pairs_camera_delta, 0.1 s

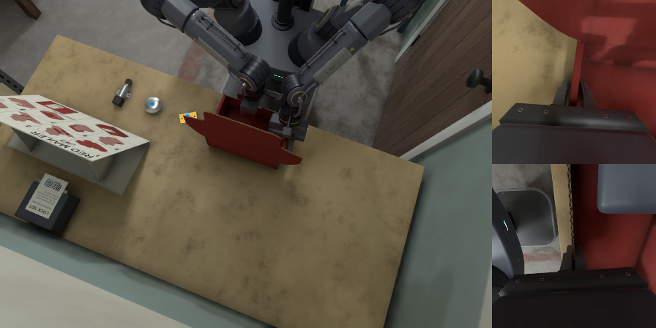R 20 -177 1098, -1 26 97, -31 92 -25, 3. L 120 -42 1076, -6 70 71, -95 -25 17, 24. Base. Camera 1049, 1 -26 -97

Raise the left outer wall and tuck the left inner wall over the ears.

R: position x=+2 y=-1 z=+4 rotation rx=+0.4 ry=-0.2 rz=-0.9 grip=+23 | L: position x=-2 y=+6 z=+10 rotation rx=-1.9 ry=+0.2 rz=-1.7 | base forward=+0 left=+0 turn_left=+0.0
